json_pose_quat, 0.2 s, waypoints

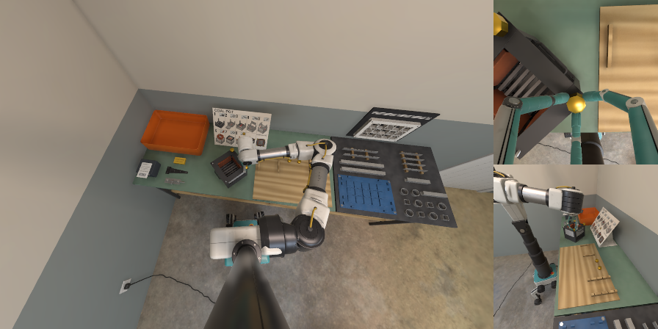R 447 -27 956, 0 1 -100, -67 -74 -1, 24, tips 0 -18 199, 17 9 199, -16 10 199. Base. Camera 35 -10 1975, 39 -2 -92, -7 -100 0
{"arm": {"position": [0.447, -0.027, 0.956], "rotation": [0.003, -0.934, 0.357, 0.000], "gripper": 0.024, "thumb": [0.000, -0.018, 0.199], "index": [0.017, 0.009, 0.199], "middle": [-0.016, 0.010, 0.199]}, "base": [0.000, 0.000, 0.000]}

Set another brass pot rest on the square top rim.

{"arm": {"position": [0.447, -0.026, 0.954], "rotation": [0.003, -0.757, 0.654, 0.000], "gripper": 0.010, "thumb": [0.000, -0.007, 0.195], "index": [0.002, 0.000, 0.194], "middle": [-0.001, 0.000, 0.193]}}
